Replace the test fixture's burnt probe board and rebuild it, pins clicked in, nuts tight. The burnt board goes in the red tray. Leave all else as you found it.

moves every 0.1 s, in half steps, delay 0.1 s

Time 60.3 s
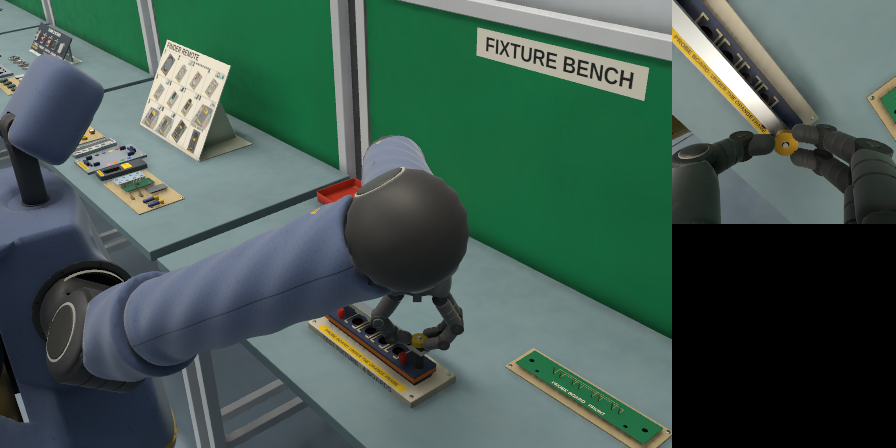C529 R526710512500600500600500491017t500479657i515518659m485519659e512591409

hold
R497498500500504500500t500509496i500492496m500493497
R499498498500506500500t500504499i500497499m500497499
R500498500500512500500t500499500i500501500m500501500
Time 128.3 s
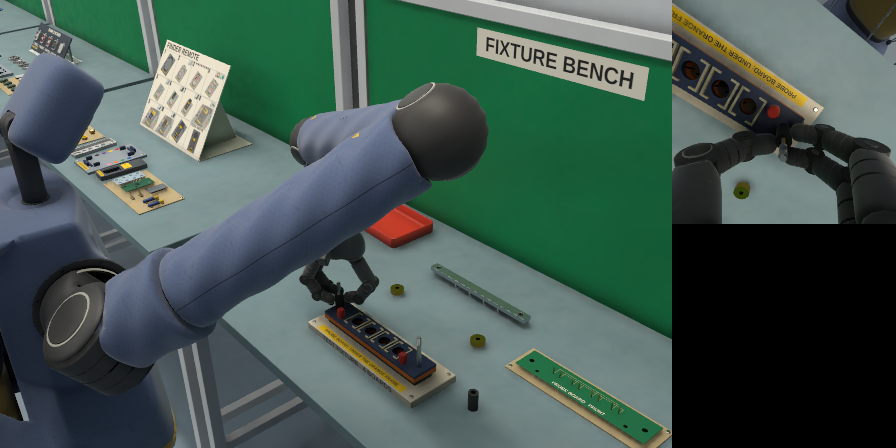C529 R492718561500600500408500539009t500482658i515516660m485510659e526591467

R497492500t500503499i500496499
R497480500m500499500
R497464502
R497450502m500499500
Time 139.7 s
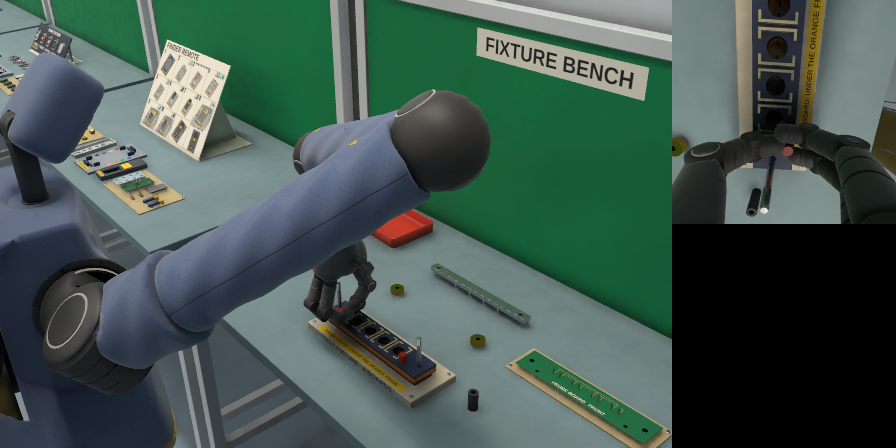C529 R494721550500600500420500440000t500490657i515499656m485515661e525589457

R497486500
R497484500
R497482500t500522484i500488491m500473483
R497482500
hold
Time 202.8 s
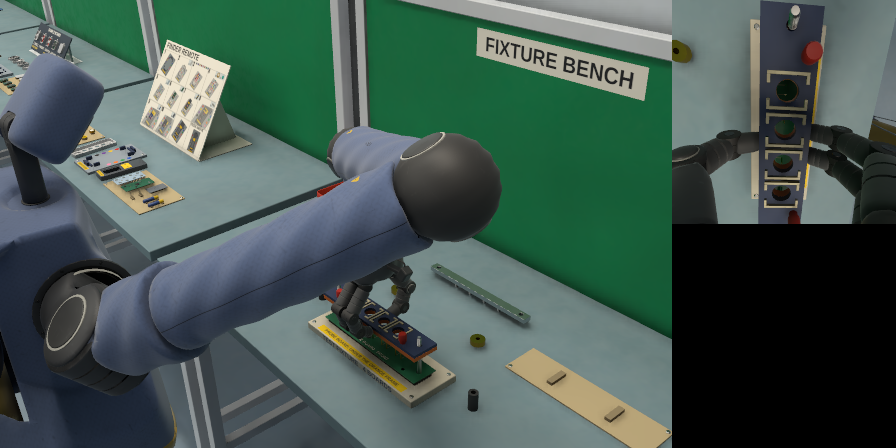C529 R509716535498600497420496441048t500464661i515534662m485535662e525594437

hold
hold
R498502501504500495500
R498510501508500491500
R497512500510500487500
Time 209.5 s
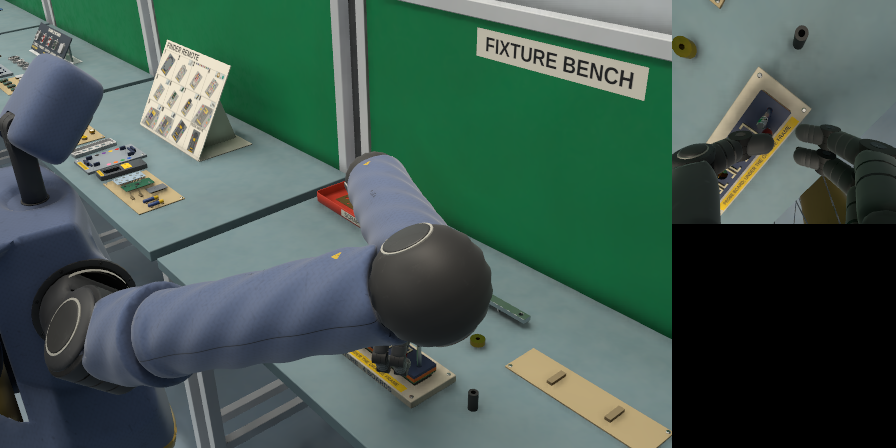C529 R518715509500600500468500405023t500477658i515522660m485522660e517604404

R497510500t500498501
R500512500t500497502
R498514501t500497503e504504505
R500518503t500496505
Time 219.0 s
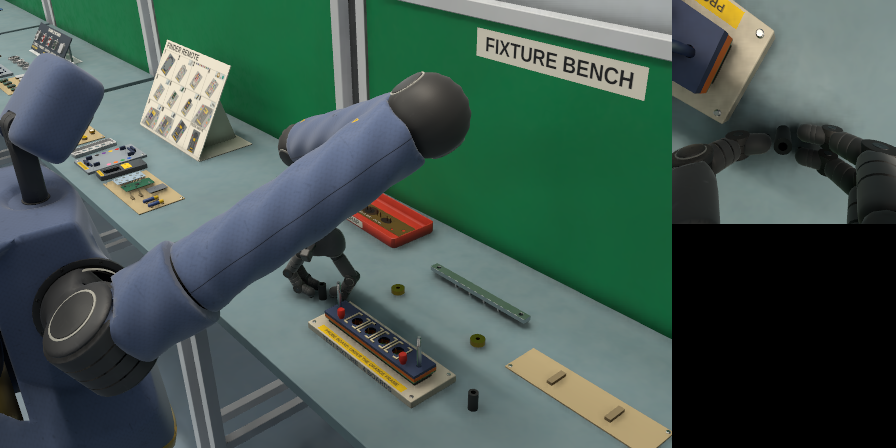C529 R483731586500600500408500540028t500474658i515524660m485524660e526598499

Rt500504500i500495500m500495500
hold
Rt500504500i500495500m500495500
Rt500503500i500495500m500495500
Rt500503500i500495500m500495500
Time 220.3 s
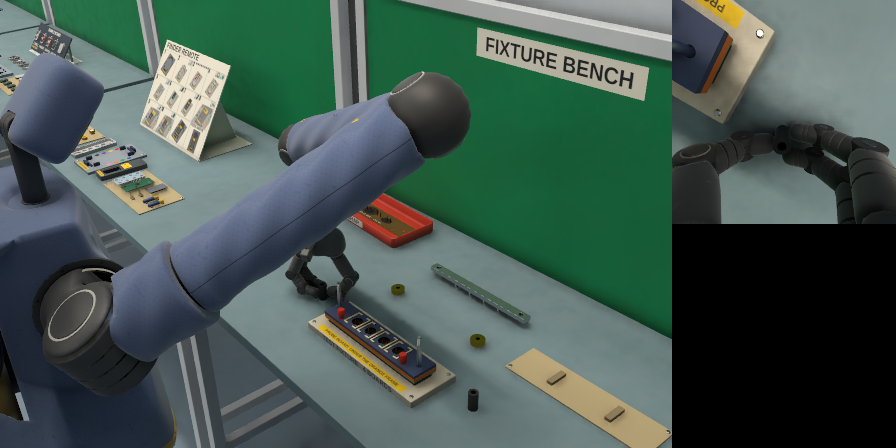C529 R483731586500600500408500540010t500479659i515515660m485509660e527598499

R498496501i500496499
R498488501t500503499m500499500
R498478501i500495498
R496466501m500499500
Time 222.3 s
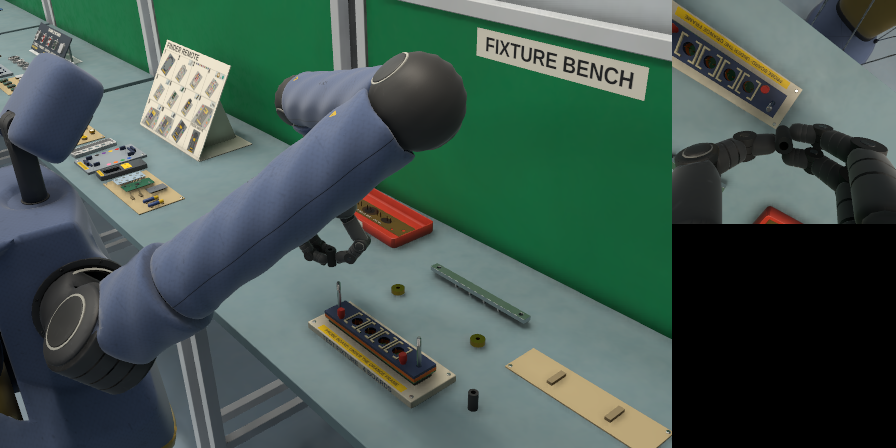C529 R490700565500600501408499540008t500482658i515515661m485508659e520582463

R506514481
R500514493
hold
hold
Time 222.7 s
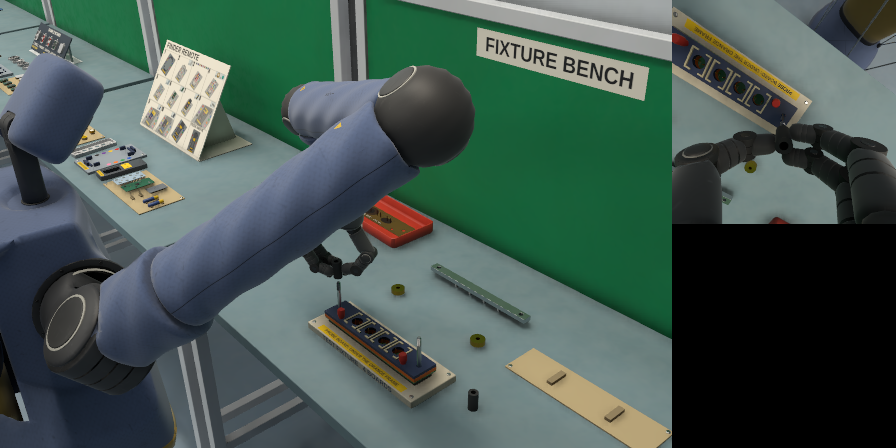C529 R492702561500600500408500540008t500482658i515515661m485508659e521583461

hold
R498500501501500502500
R498502501500500507500
R500504500500500507500
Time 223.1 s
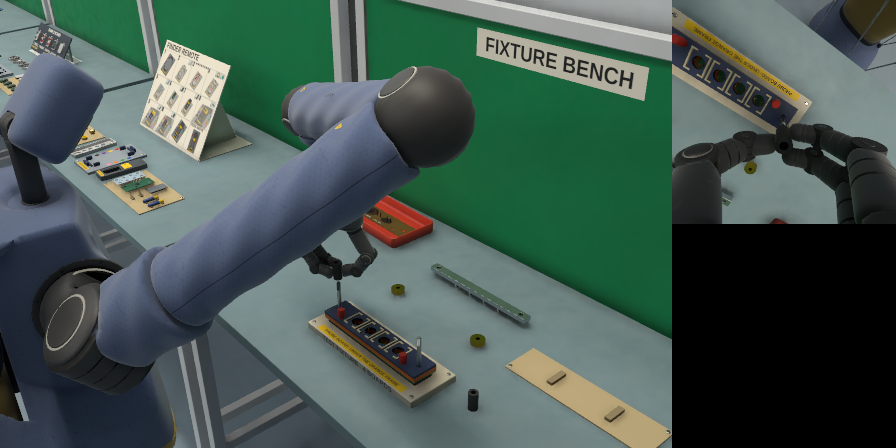C529 R492703561499600500408499540008t500482658i515515661m485508659e522584461

R498506501
R497506502
R496506501500500500500
R497506500
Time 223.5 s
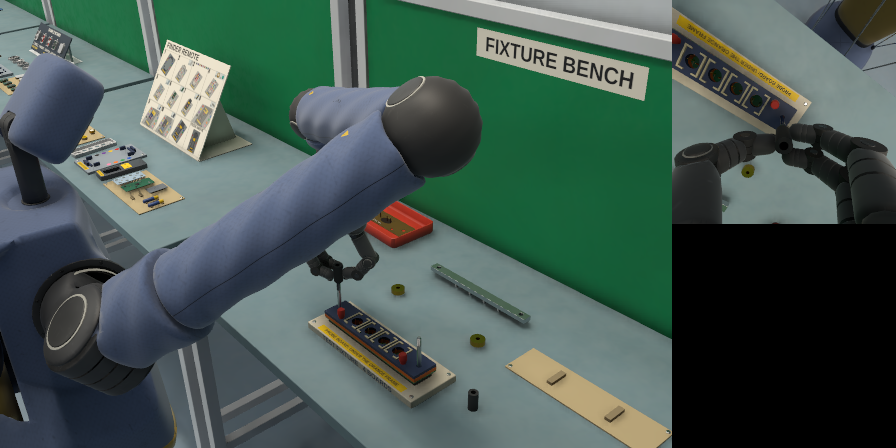C529 R492704561496600500408496540008t500482658i515515661m485508659e523586460

R497508500t500502500i500495497
R498508501
R498508501
R498508501
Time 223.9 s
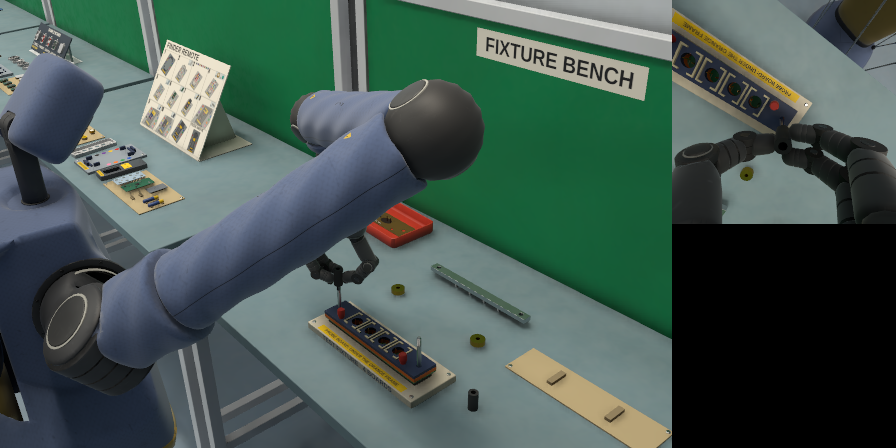C529 R492706561496600500408496540008t500481659i515514660m485508659e524587460

R496508501
R496506501
R497506500
R497508500e503504498
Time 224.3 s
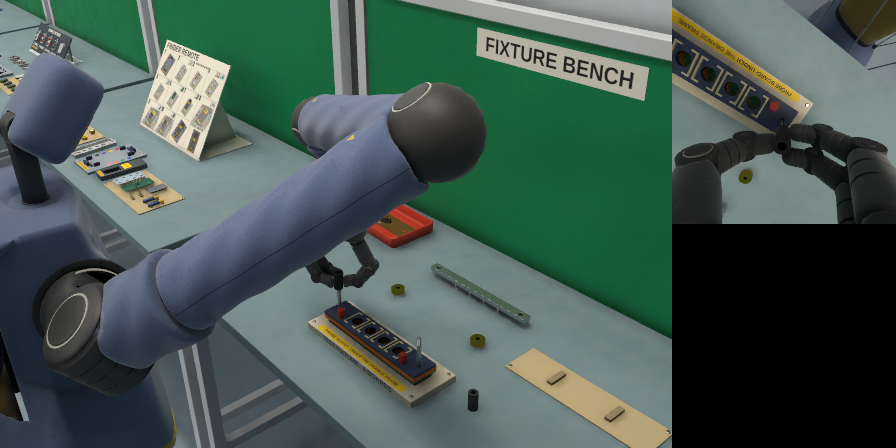C529 R492709561496600500408496540008t500481659i515514660m485508659e525589461

R498508501
R498504501
hold
hold
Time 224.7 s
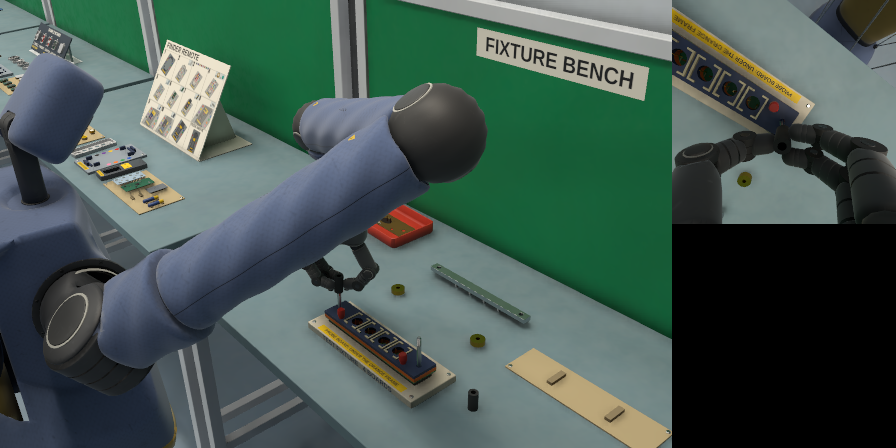C529 R492710561496600500408496540008t500481659i515514660m485508659e525589462

R498506501
R498516501
R498526501
R497532500
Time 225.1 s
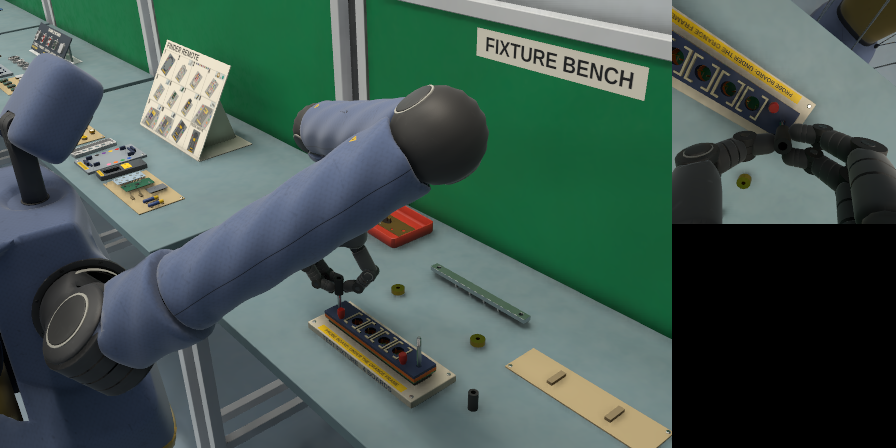C529 R492712561496600500408496540008t500481659i515514660m485508659e526590462

R497532500
R498526501
R498520501e507512502
R498514501
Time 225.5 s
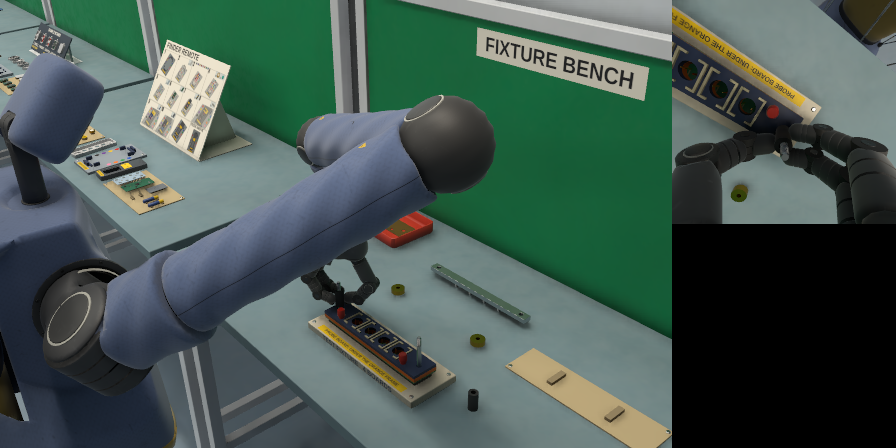C529 R492720561496600500408496540008t500481659i515514660m485508659e529595465

hold
hold
hold
Ri500496498
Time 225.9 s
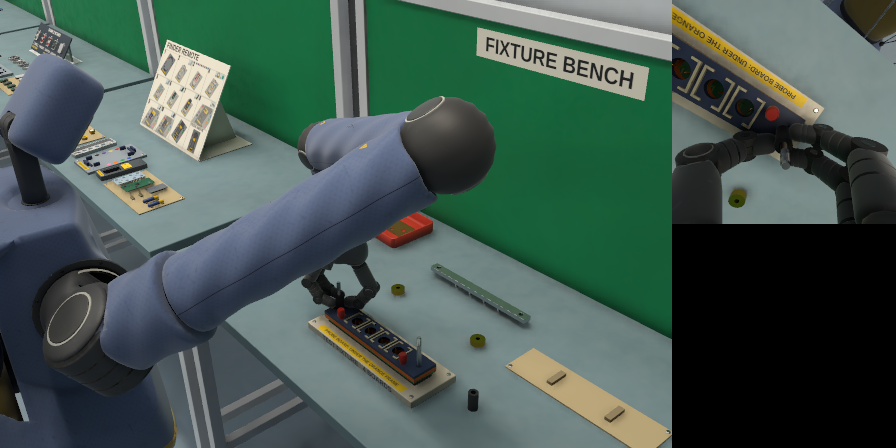C529 R492721561496600500408496540007t500482659i515515660m485508659e529595465

Rt500501500i500499500
Rt500499500i500501500m500501500
Rt500498500i500502500m500503500
Rt500496500i500503500m500504500
Rt500495500i500504500m500505500
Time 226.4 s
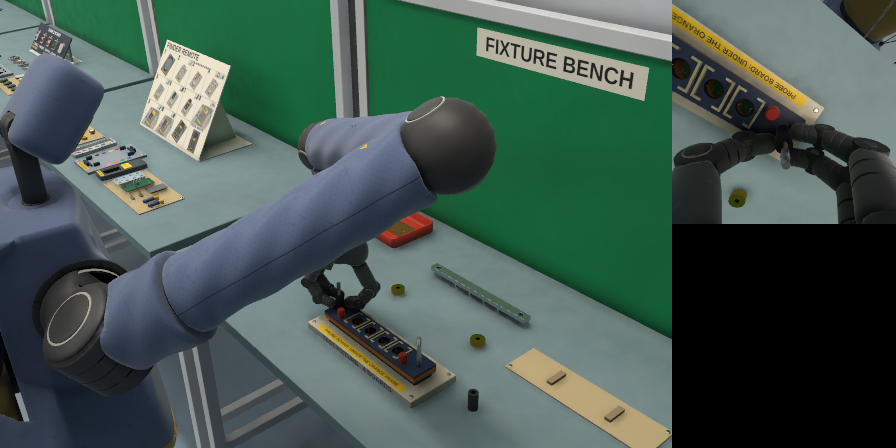C529 R492721561496600500408496540012t500479659i515517661m485511659e529595465

Rt500493500i500508500m500513501
Rt500496500m500512501
hold
hold
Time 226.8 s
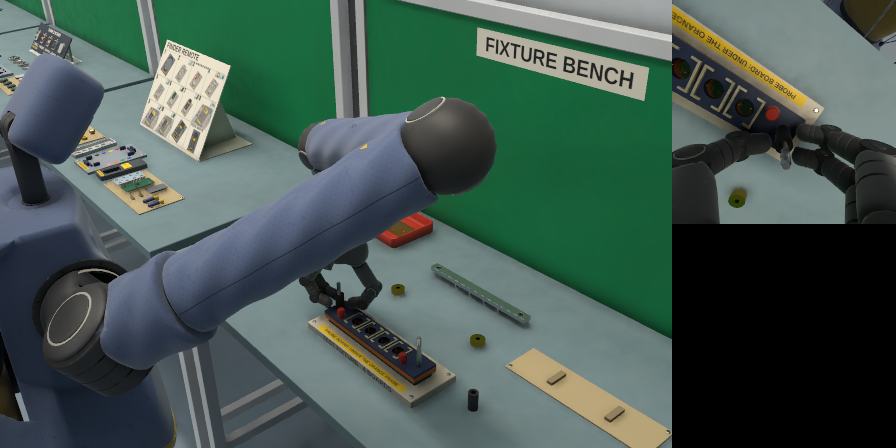C529 R492721561496600500408496540027t500474659i515524661m485522660e529595465

hold
Rm500501500
R496496501
R496486501
R497472500
R498450501
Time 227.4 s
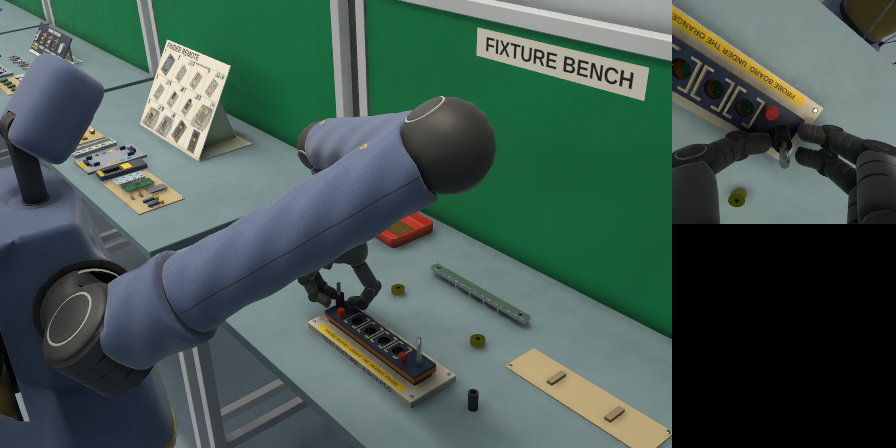C529 R492719561496600500408496540029t500474659i515525661m485524660e528593464

R498434501e480468477
R497428500500504500500e476464475
R499432498500510500500e478470474
R504440495497516500500
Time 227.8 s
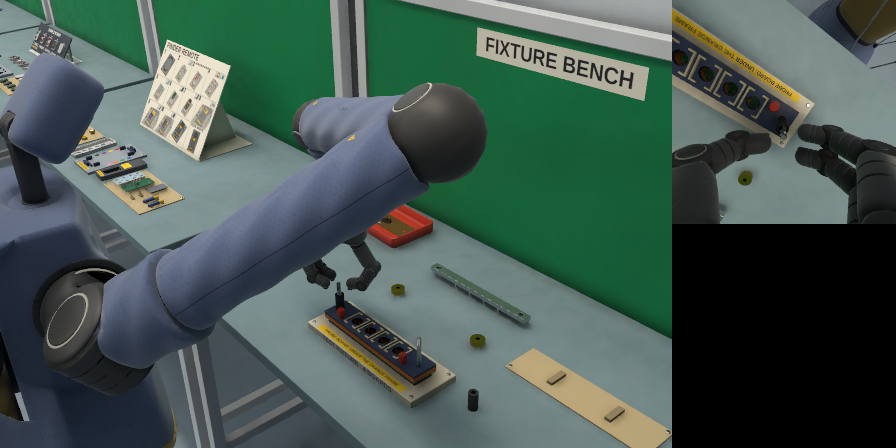C529 R492708561496600501409496541029t500474659i515525661m485525660e524588460

R509450488497522500500
R516462481499526498500
R522472473499526498500
R527482467499528498500
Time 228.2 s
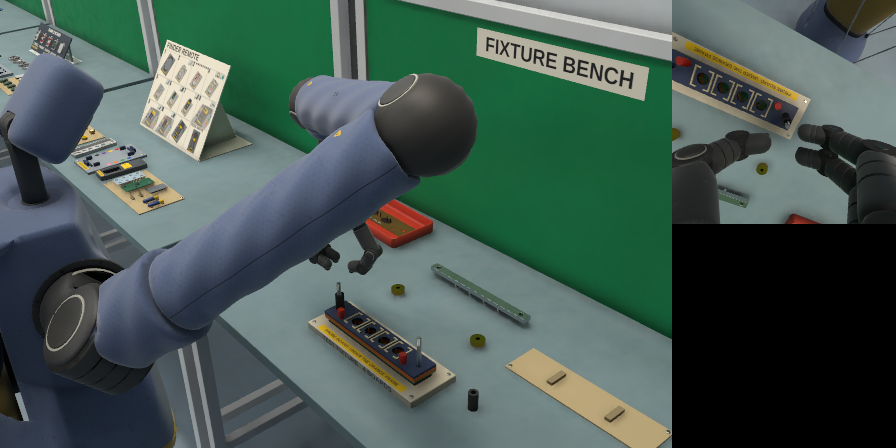C529 R494697558496600501416497554029t500474659i515525661m485525660e521584454

R534490459497530500500e499510448
R546498448497530500500e496510438
R558502434499530498500e479496423
R565506423499532498500e478500414
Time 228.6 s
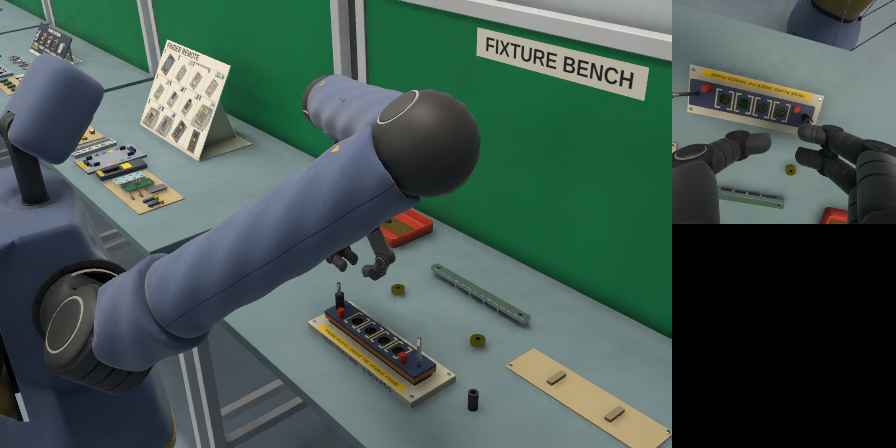C529 R503695549497600500430497571029t500474659i515525661m485525660e520585443

R568504418499532498500e486520412
R573506417499532498500e493534415
R573506417498534497500e494536419
R573506417498534497500e493538425
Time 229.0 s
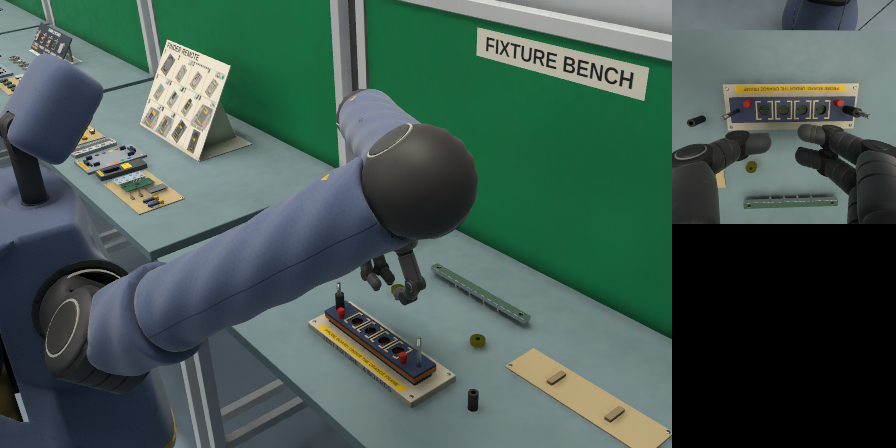C529 R520697529497600501451497587029t500474659i515525661m485525660e516590419

R571504418498534497500e491538429
R570504420498532497500e486534435
R569504422498532497500e475510444
R559506433498532497500e477504457
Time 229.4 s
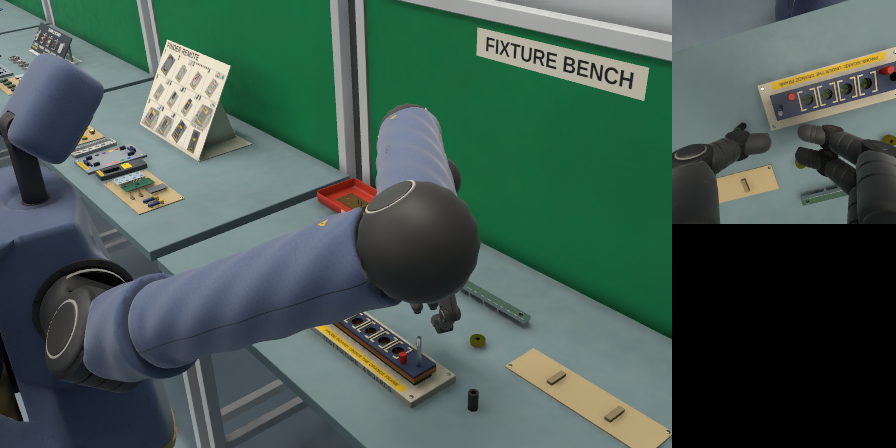C529 R536699511497600501474498597029t500474659i515525661m485525660e512596404

R549504445498532497500e487512467
R537512457498532497500
R529518465498532497500
R521526474498530497500
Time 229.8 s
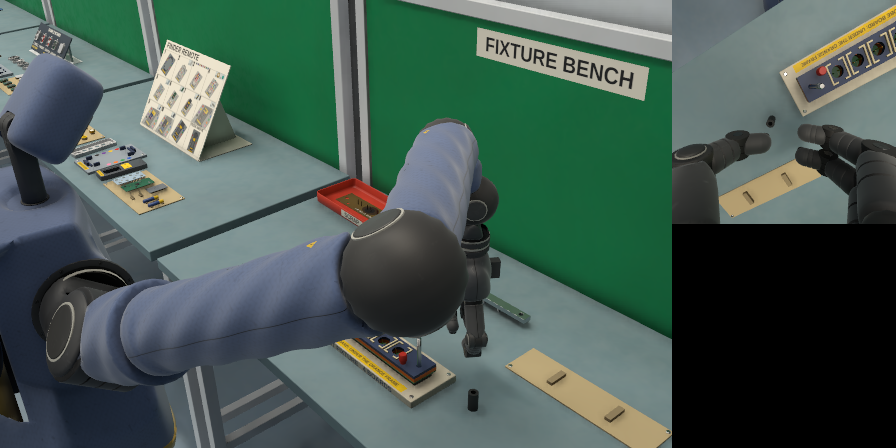C529 R546702500498600501498499600029t500474659i515525661m485525660e510600398

R516534481499528498500
R509542488499526498500
R505548494499526498500e512524496
R502542499499524498500
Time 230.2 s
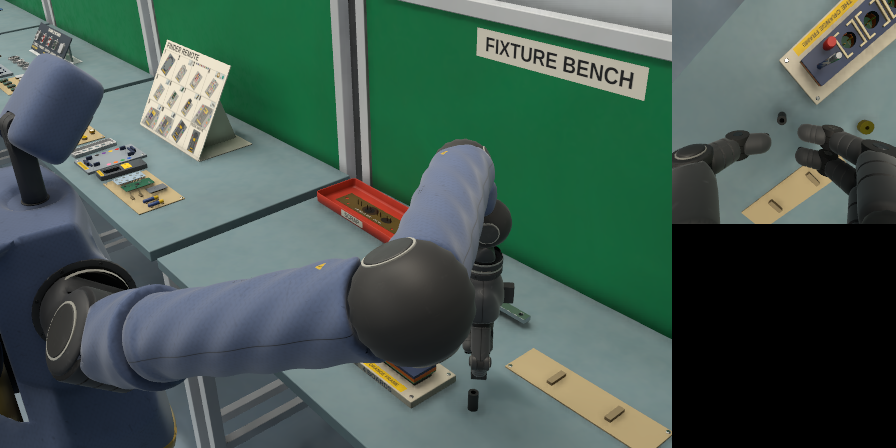C529 R550710496499600500519500598029t500474659i515525661m485525660e513605396

R498528501500520497500
R496512501500512497500
hold
R497496500500500500500
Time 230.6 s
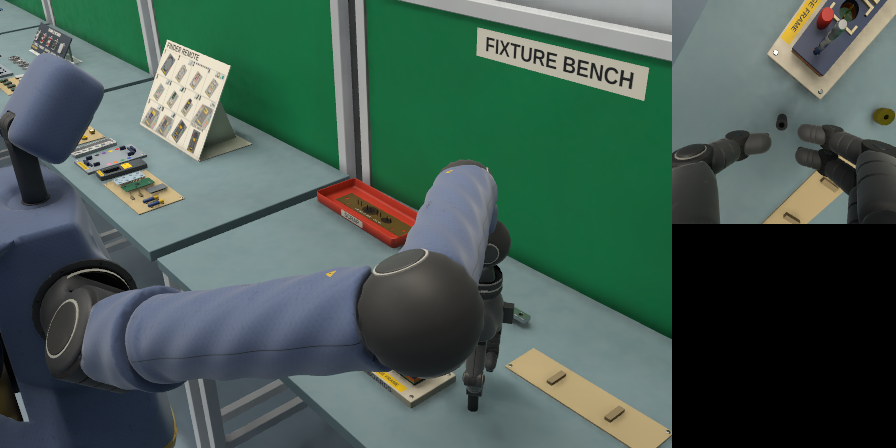C529 R550716495500600500532500595029t500474659i515525661m485525660e514607396

hold
R498500501
R497508500
R499518498
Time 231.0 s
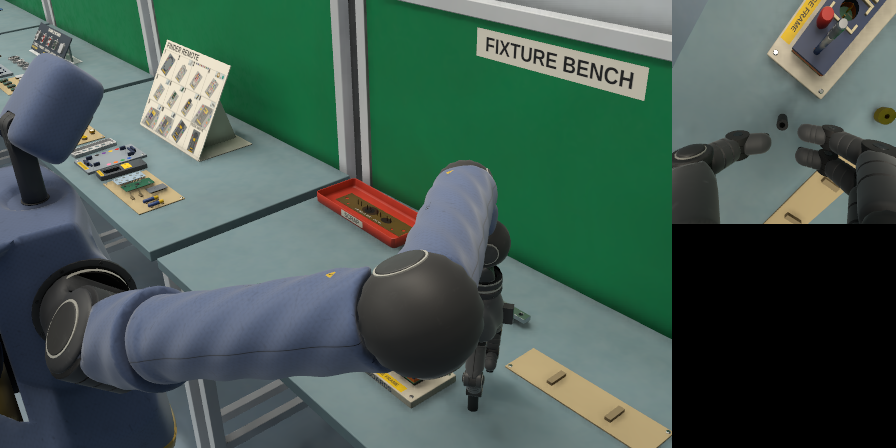C529 R550716495500600500531500595029t500474659i515525661m485525660e514607396

R499530498
R497540500e510520500
R497544500e510520500
R497540502e510520500
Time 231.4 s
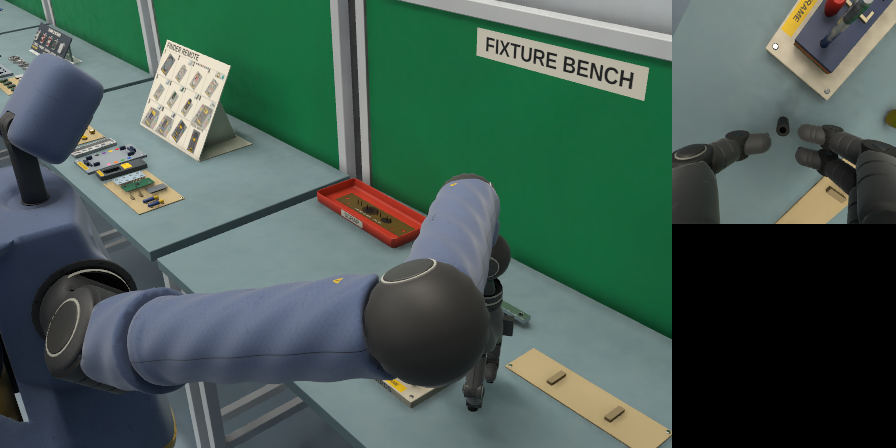C529 R550724495500600500531500595029t500474659i515525661m485525660e516611397

R496534501e509520498
R497524500
R497510500
R498502501
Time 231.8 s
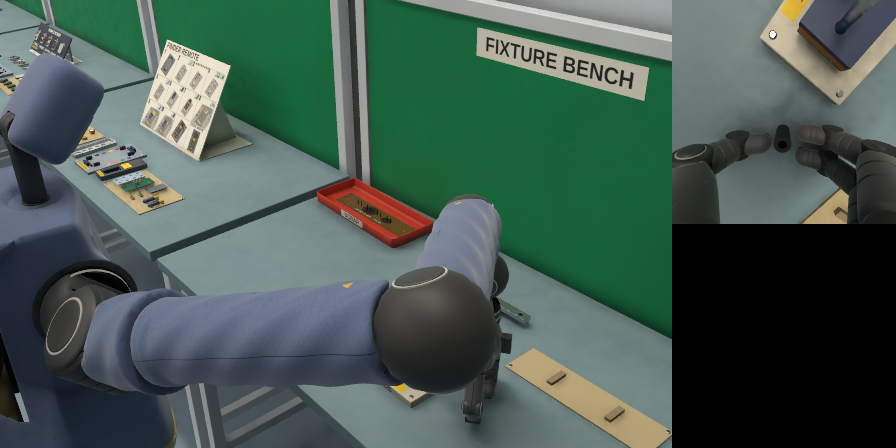C529 R550731495500600500531500595029t500474659i515525661m485525660e517613397

hold
hold
Rt500505499i500495499m500496500
Ri500494499m500495500
Rt500505500m500495500
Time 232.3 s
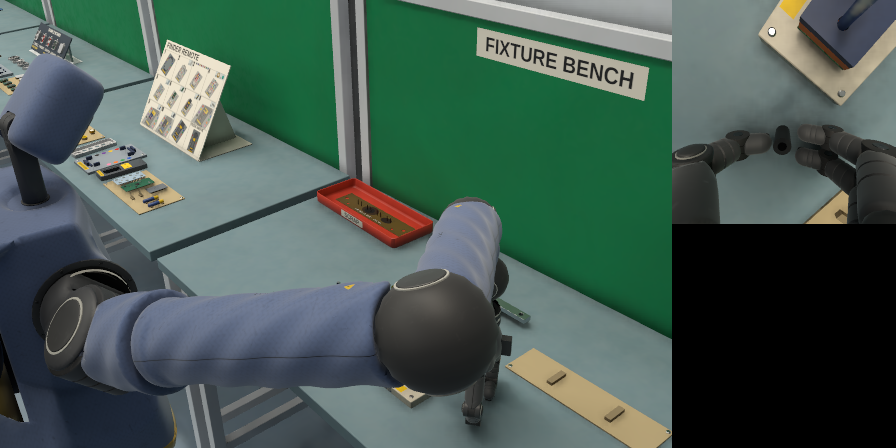C529 R550732495500600500531500595027t500475659i515524660m485524660e517613397

Rt500503500i500495500m500495500
Rt500502500i500495500m500495500
Rt500503500i500495500m500495500
Rt500504500i500495500m500495500
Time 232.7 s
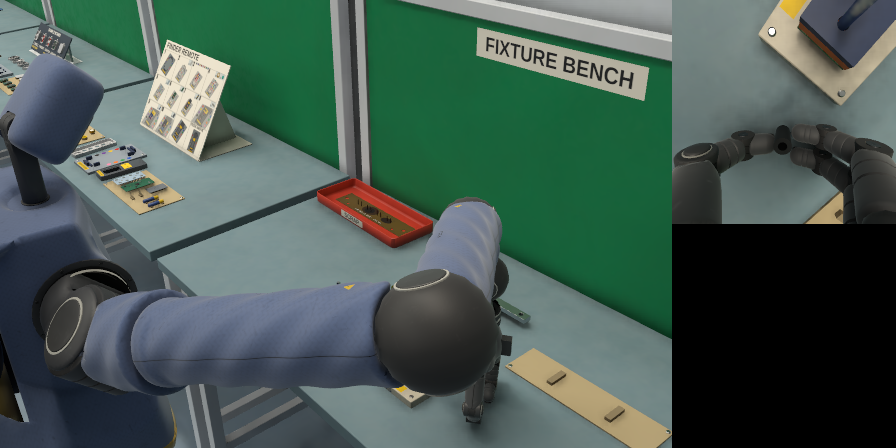C529 R550732495500600500531500595015t500480659i515517660m485518660e517613397

Rt500504500i500495500m500495500
Rt500499500i500501500m500495500
Rm500495500
Rt500498499m500495500
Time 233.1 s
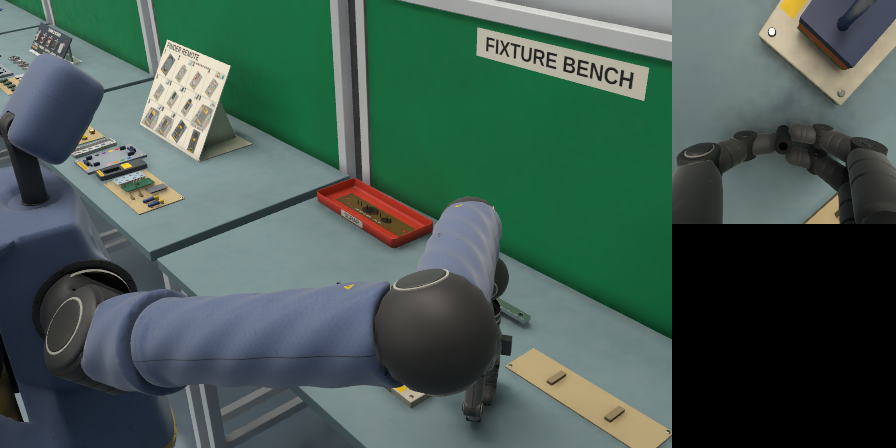C529 R550732495500600500531500595009t500482659i515515661m485512660e517613397

Rt500503499i500497499m500500499
Rt500505498i500495498m500500498
R497494500m500501499
R497490500
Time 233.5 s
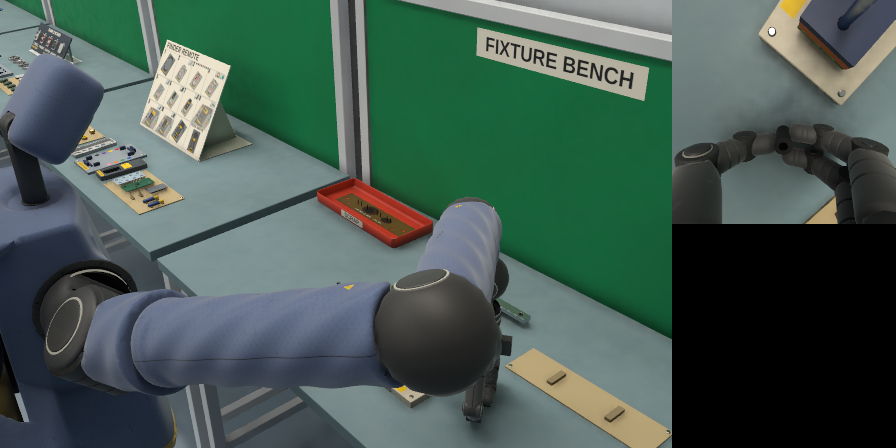C529 R550732495500600500531500595007t500482659i515515660m485509659e517613397

R498482501
R498472501
R498458501
R496446501e486480495
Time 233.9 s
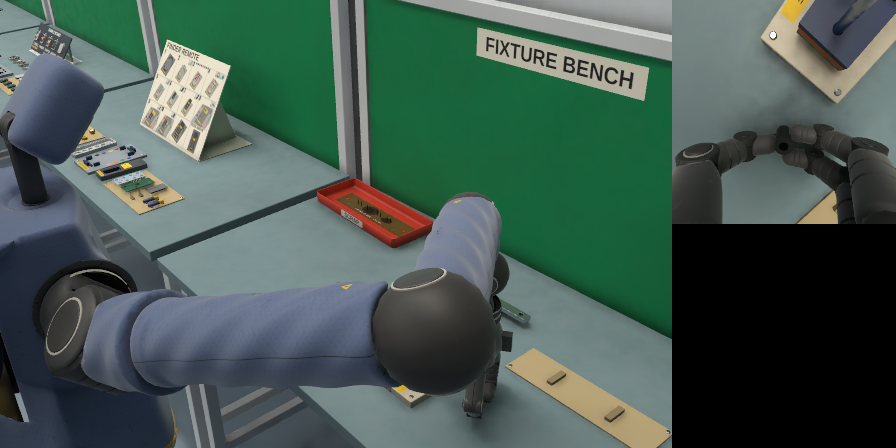C529 R550728495500600500531500595007t500482659i515515660m485509659e516612396

R494436502e485474496
R494430505e486474498
R490432507e487476500
R487438510e488476504
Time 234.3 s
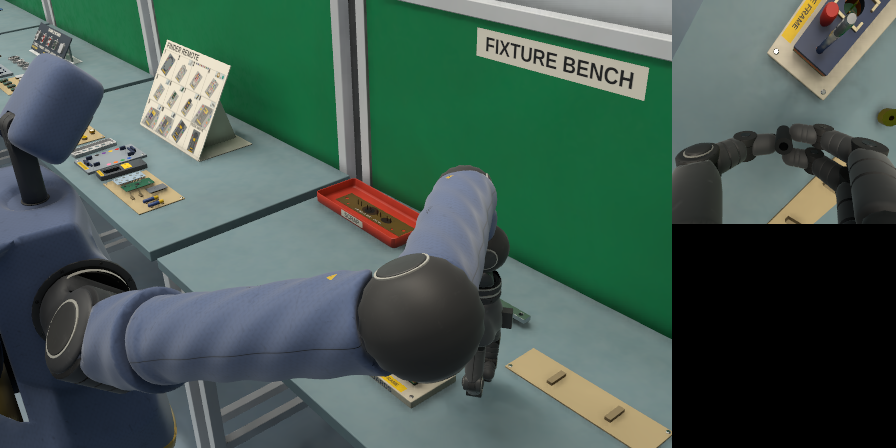C529 R550716495500600500531500595007t500482659i515515660m485509659e513607396

R484444512
R480452513
R475460517
R471468522
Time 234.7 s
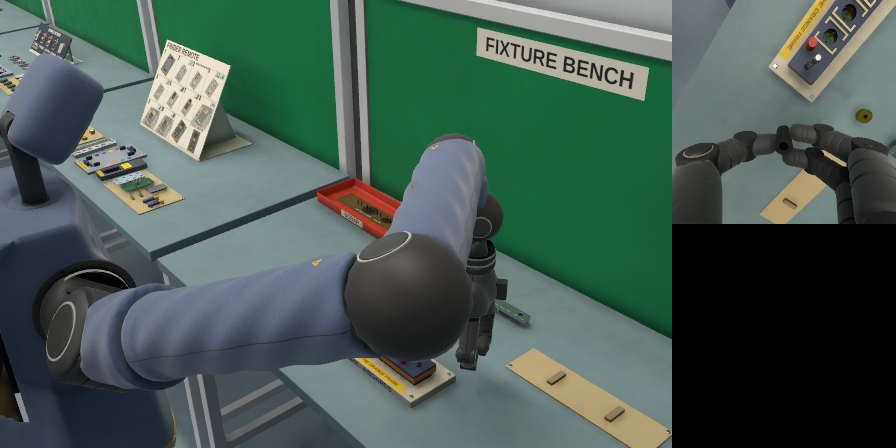C529 R547704497500600500531500595007t500482659i515515660m485509659e511601397

R467478525
R463484528e500484517
R454492535e503484520
R444496542e507486525
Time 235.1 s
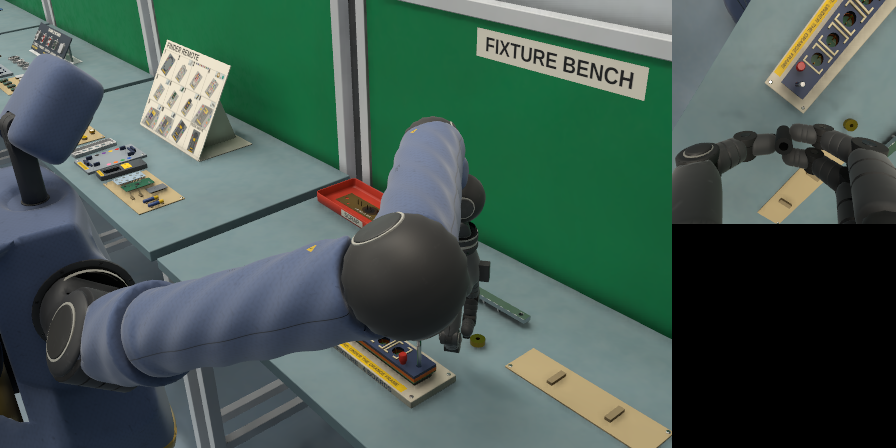C529 R540700503500600500531500595007t500482659i515515660m485509659e510597400

R446500541e508490524
R455502534e507494520
R471510522
R486514511
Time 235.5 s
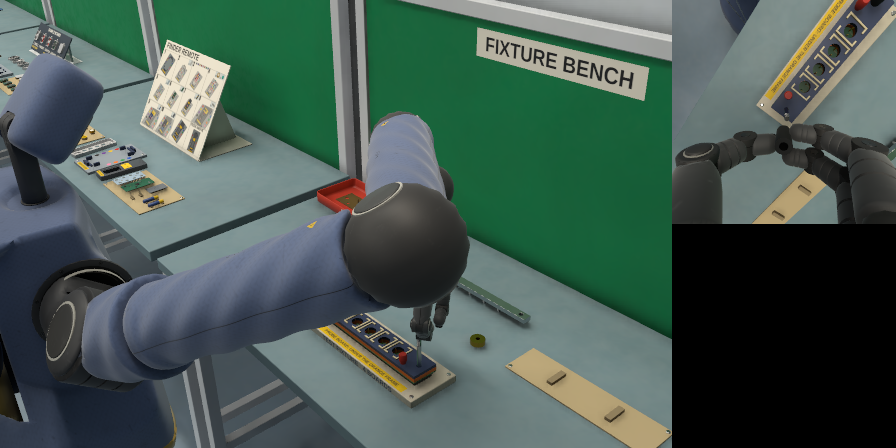C529 R529700511500600499531501595007t500482659i515515660m485509659e512593407

R494510502
R496502501501500502500
hold
hold
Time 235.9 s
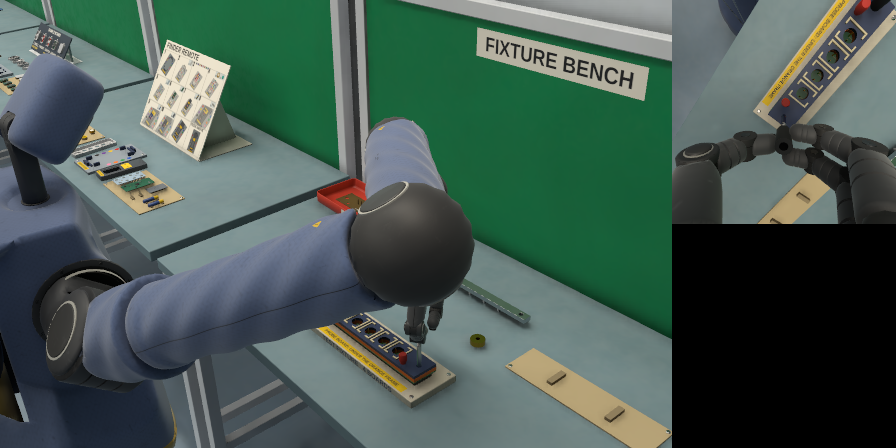C529 R528702512500600500531500595007t500482659i515515660m485509659e513594407

hold
R500500500
R500504500502500499500
R499506498
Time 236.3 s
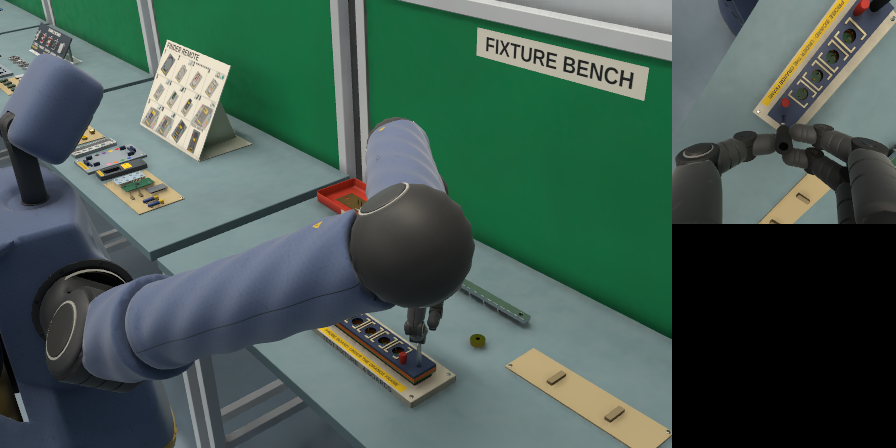C529 R528703512500600500531500595007t500482659i515515660m485509659e513594407

R497506500
R498506501
R497506502
R497506500
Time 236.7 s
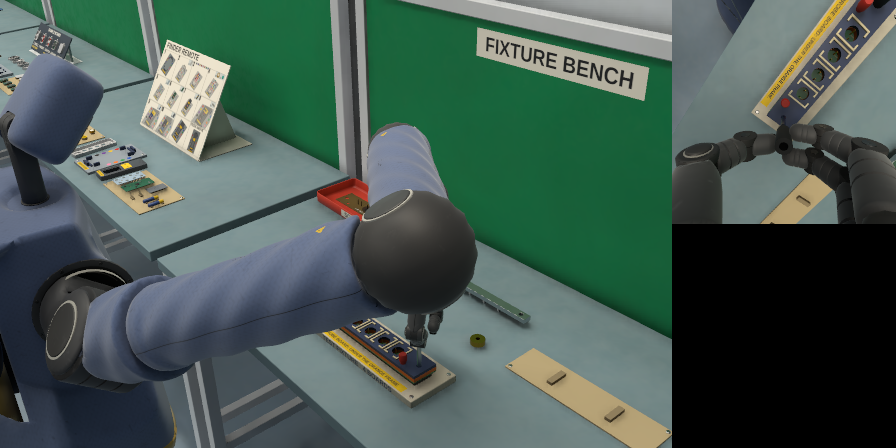C529 R528705512500600501531499595007t500482659i515515660m485509659e513596406

R497506500
R498506501
R497508502
R497508502
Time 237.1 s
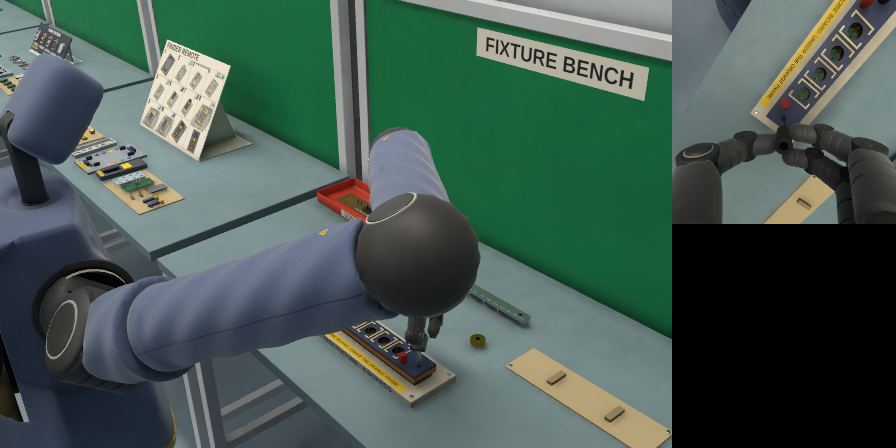C529 R528707512500600501531499595007t500482659i515515660m485509659e514597406

R497506500
R497506500
R498508501
R498508501
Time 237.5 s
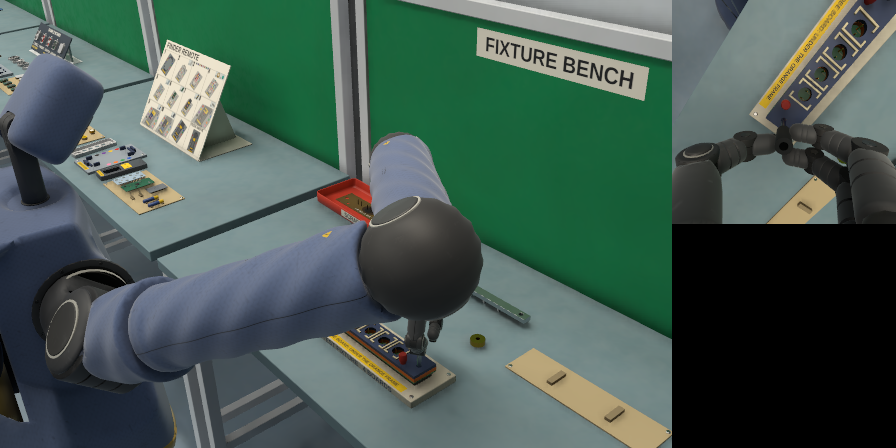C529 R528709512500600501531499595007t500482659i515515660m485509659e515598407

R497506502e500504497
Re499500498
hold
hold
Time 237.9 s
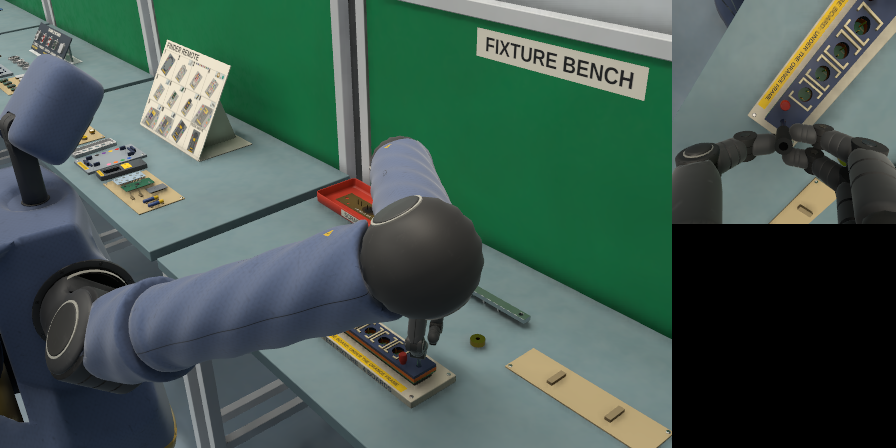C529 R528710512500600501531499595007t500482659i515515660m485509659e515598407

hold
R497506500
R497516500
R498526501
R498530501
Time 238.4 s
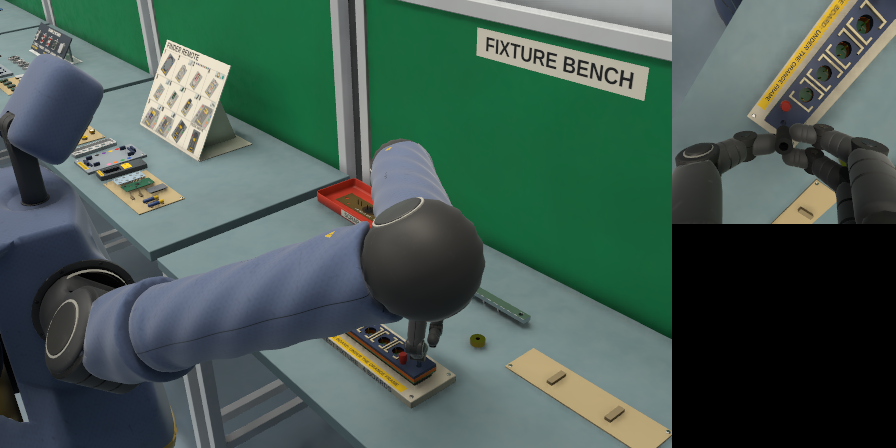C529 R528712512500600501531499595007t500482659i515515660m485509659e516599407

R497530500
R496526501
R497518502e506510501
R497512502e504506499
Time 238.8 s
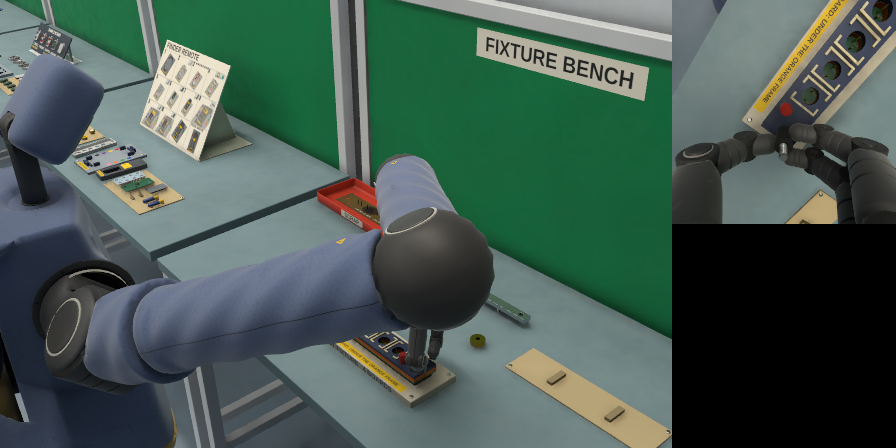C529 R528719512500600500532500595007t500482659i515515660m485509659e518602408

R498504501
hold
hold
hold
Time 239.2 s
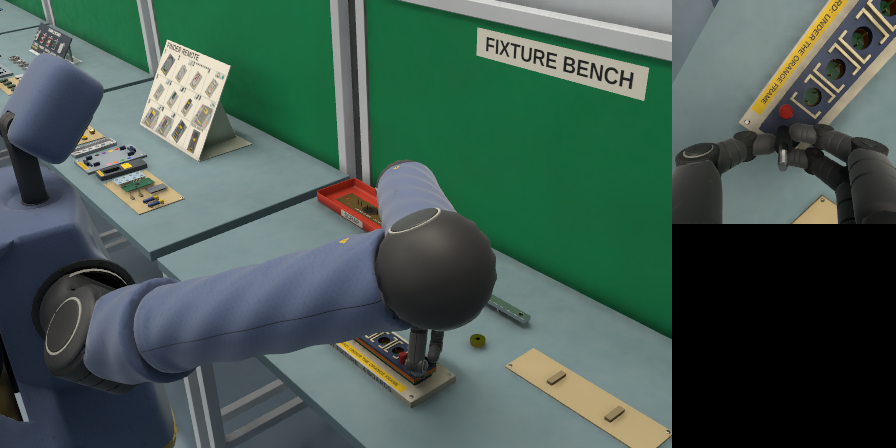C529 R528721512500600501531499595007t500482659i515515660m485509659e519603409

hold
Rt500503499i500497499
Rt500501500i500499500
Rt500499500i500501500m500501500
Rt500497500i500502500m500503500
Rt500496500i500504500m500504500
